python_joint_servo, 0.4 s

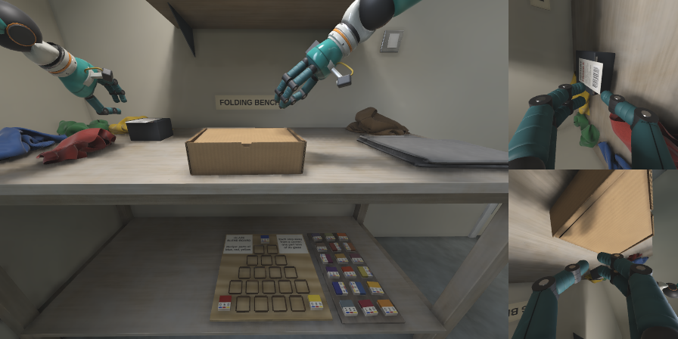R joints 129 60 -116 77 -20 41 49, 656 -97 950, 22 66 -72, -78 56 27, 12, tips 0 -15 145, 12 14 147, -12 14 147. L joints 93 76 -71 75 68 -32 33, 771 398 938, 82 -5 -57, -57 3 -82, 22, tips 0 20 146, 12 -19 147, -12 -19 147. Torso joints 400. Base. Camera 191 -3 963, 92 -3 -39, -4 -100 0
right.servo_j([2.253, 1.055, -2.018, 1.338, -0.355, 0.710, 0.860])
right.gripper.move(0.012)
right.move_thumb(0.000, -0.015, 0.145)
right.move_index(0.012, 0.014, 0.147)
right.move_middle(-0.012, 0.014, 0.147)
left.servo_j([1.617, 1.335, -1.233, 1.309, 1.188, -0.555, 0.572])
left.gripper.move(0.022)
left.move_thumb(0.000, 0.020, 0.146)
left.move_index(0.012, -0.019, 0.147)
left.move_middle(-0.012, -0.019, 0.147)
torso.move(0.400)
base.move(0.000, 0.000, 0.000)

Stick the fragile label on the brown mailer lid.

right.servo_j([2.252, 1.053, -2.018, 1.334, -0.355, 0.712, 0.860])
left.servo_j([1.551, 1.322, -1.211, 1.313, 1.022, -0.456, 0.705])
